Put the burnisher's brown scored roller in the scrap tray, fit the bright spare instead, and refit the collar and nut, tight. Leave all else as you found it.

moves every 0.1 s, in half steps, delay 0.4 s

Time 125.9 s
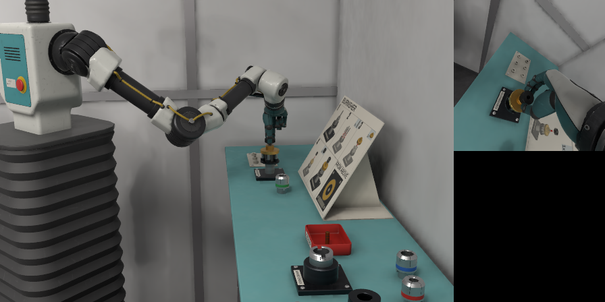C515 R533611692500600500511500599027t515526624i524569625m506568625r490543556l478542551e468585627

R497496500499512499500m500495499
R497496500500528500500t501510498i499494499
R496498498500550500500t501512498
R496498498500574500500t501513497i499493498m500494498
R496498501500596500500t501511497i499493498m500495498
R496498501500610500500t501508498i499494499m500496499
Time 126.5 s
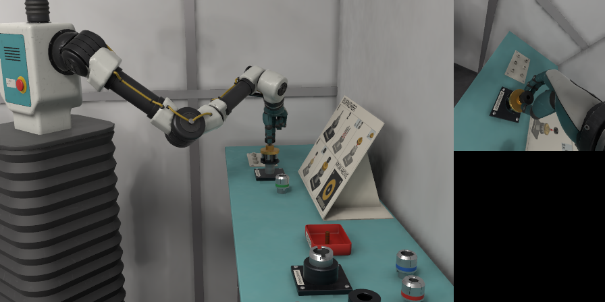C515 R533611692500600500516500599027t515526624i524568625m506568625r490543556l478542551e467586626

R496498501499614499500t502507499i499495499
R496498501499616499500t502509498
R496498501499616499500i499494499
R497498500497616500500t502509498i499495499
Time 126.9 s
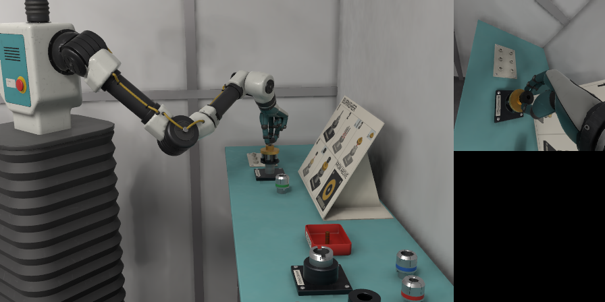C515 R533612692500600500564500577027t515526624i524568625m507568625r490543556l478542551e459594628

R497498500499616501500t502508499
R497498503499616501500t501507499r500500501
R497498503497616500500i499496499m500497499l501500501
R497498503497614500500t501506498i499497499m500498499l501499501
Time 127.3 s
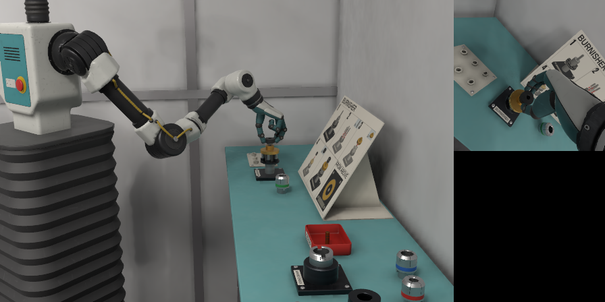C515 R533612692500600501599500511027t515526624i524568625m507568625r490543556l478542551e451598647

R497498500497608500500t502505499r500499502l501499502
R497498500499600501500i500498500m500499500r500499503l500499502
R497496500500588500500t503509498i499496499m500497499
R497496500500568500500t503514497i499494499m499494499r499500500
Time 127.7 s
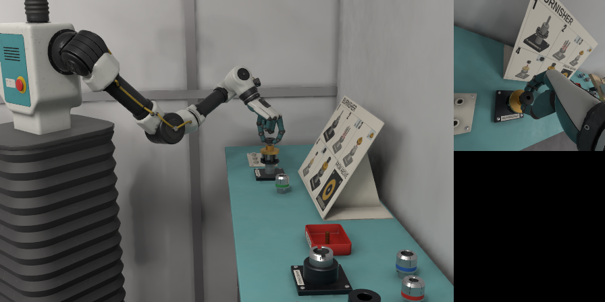C515 R533612692500600501578500437028t515525625i524568625m507568625r490543557l478542551e452588665

R497496500500540500500t504516496i499492498m499493497r499500498l500500499
Rr500501498l500501498
Rt504513497m500494498r500501498
R496496498501500501500t503513497i499493498r500501498
